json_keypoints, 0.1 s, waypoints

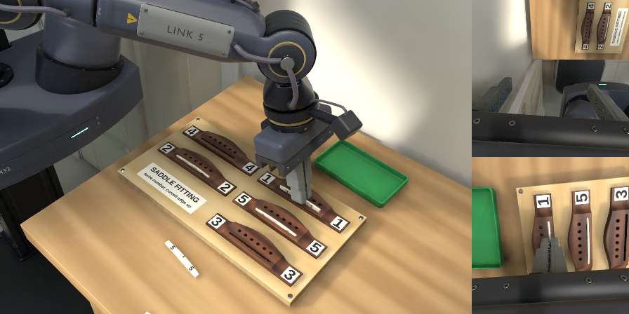R 571 199 858, 22 2 -98, 8 -100 0, 2. L 315 317 1130, 0 0 -100, 0 -100 0, 110. Camera 847 -191 1383, -52 49 -70, 69 72 0
{"right": {"points": [545.2, 197.3, 974.9, 570.6, 210.1, 857.8, 572.3, 188.2, 857.9]}, "left": {"points": [314.8, 316.8, 1249.7, 314.6, 251.6, 1129.8, 314.6, 381.6, 1129.6]}}

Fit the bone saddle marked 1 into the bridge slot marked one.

{"right": {"points": [552.0, 198.0, 972.3, 570.6, 209.4, 853.8, 572.2, 189.0, 853.9]}, "left": {"points": [314.3, 316.7, 1249.5, 314.2, 251.6, 1129.6, 314.2, 381.6, 1129.5]}}
